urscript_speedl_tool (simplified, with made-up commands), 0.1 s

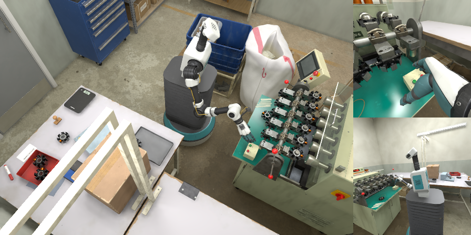R 544 1602 856, 63 78 3, 14 -7 -99, 96, tips 15 -11 123, 21 105 125, 4 105 126, -13 106 122, -27 100 104. Base. Camera 2469, 0 85 53, 100 0 0

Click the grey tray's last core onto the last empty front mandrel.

speedl(in_tool([0.000, 0.000, 0.000, 0.00, 0.00, 0.00]), a=5)
rq_move(0)
set_thumb([0.000, 0.000, 0.000])
set_index([0.000, 0.000, 0.000])
set_middle([-0.006, -0.092, -0.005])
set_ring([0.000, -0.027, 0.005])
set_little([0.000, 0.000, 0.000])
set_base([0.000, 0.000, 0.00])
